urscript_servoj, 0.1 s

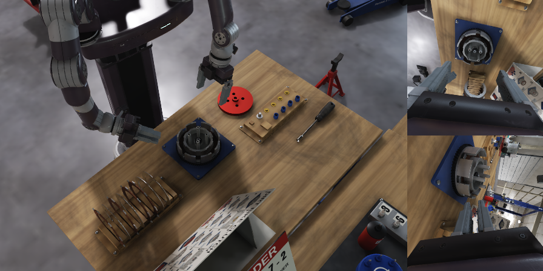R joints 29 57 66 72 -73 -71 55, 379 -134 963, 59 71 -39, -2 49 87, 15. L joints -9 21 35 98 37 25 -104, 425 73 1110, 5 -27 -96, 98 19 0, 94. Torso joints 925. Base. Camera 1175 -439 2173, -48 30 -82, 56 83 -2
servoj([0.5009, 0.9869, 1.1518, 1.2634, -1.2794, -1.2357, 0.9659]) # right
rq_move(214) # right
servoj([-0.1554, 0.3721, 0.6118, 1.7114, 0.6515, 0.4361, -1.8194]) # left
rq_move(1) # left
set_torso([0.925])
set_base([0.000, 0.000, 0.0000])

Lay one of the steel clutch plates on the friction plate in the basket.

servoj([0.5155, 0.7553, 1.2293, 1.3823, -1.1366, -1.0980, 0.7027]) # right
servoj([-0.1555, 0.3728, 0.6105, 1.7113, 0.6493, 0.4368, -1.8170]) # left
set_base([0.000, 0.000, -0.0001])
